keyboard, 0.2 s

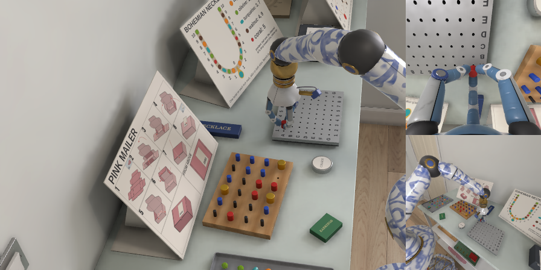R 125 1144 1285, 0 100 1, -69 1 -72, 12, tips 0 -14 146, 12 6 146, -12 6 146. Camera 2017, -7 67 74, 100 10 0

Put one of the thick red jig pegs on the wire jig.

> a1 f4 x12
